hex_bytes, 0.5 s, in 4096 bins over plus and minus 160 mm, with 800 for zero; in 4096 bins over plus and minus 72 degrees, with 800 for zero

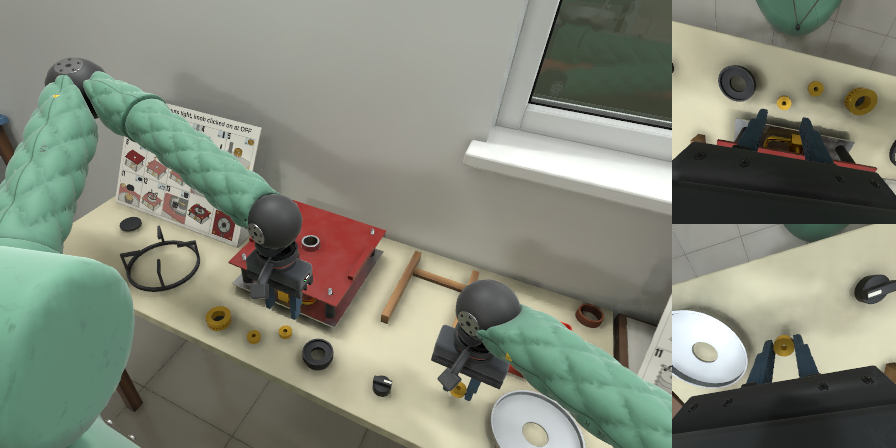R 225 688 401, 0 100 1, -89 0 45, 27. L -91 640 538, 0 100 0, -89 0 46, 46. Base. Camera 731, 1 63 78, 100 -2 0

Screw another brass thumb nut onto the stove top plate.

3CCC58636801807708CB27F5811807800800800959800800800
